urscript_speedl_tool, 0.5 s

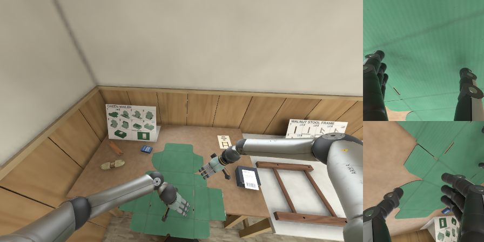R 157 777 373, -46 89 3, -72 -35 -60, 68, tips 0 -46 145, 23 39 146, 0 39 146, -23 39 146. L -37 848 215, 10 99 9, -89 5 46, 126, tips 0 76 145, 23 -74 147, 0 -74 147, -23 -74 147. Base. Head 0 43. Camera 1662, 0 68 73, 100 0 0

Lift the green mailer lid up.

speedl(in_tool([-0.003, -0.005, -0.008, -0.04, 0.01, -0.08]), a=5) # right
rq_move(134) # right
set_thumb([0.000, 0.003, 0.000]) # right
set_index([0.000, 0.000, 0.001]) # right
set_middle([0.000, 0.000, 0.001]) # right
set_ring([0.000, 0.000, 0.001]) # right
speedl(in_tool([0.002, 0.002, 0.012, -0.01, 0.00, 0.00]), a=5) # left
rq_move(0) # left
set_thumb([0.000, 0.000, 0.000]) # left
set_index([0.000, 0.000, 0.000]) # left
set_middle([0.000, 0.000, 0.000]) # left
set_ring([0.000, 0.000, 0.000]) # left
set_base([0.000, 0.000, 0.000])
set_head([0.00, 0.00])
